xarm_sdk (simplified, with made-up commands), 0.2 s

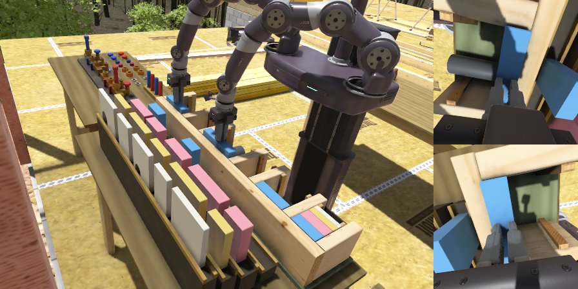R 325 -514 191, 1 0 -100, -100 1 -1, 13. L 327 -153 197, 0 0 -100, 100 1 0, 12. Base. Camera 960 674 841, -50 -67 -55, -83 54 10
right.set_servo_cartesian([325.0, -513.8, 191.0, -179.6, 0.0, -90.4])
right.set_gripper_position(116)
left.set_servo_cartesian([327.0, -153.0, 197.0, 179.9, -0.1, 90.7])
left.set_gripper_position(112)
base.move(0.0, 0.0, 0.0)

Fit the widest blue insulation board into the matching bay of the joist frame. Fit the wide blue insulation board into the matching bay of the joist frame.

right.set_servo_cartesian([325.5, -513.9, 181.4, -179.6, 0.1, -90.3])
left.set_servo_cartesian([327.0, -153.3, 195.4, 179.9, -0.2, 90.7])
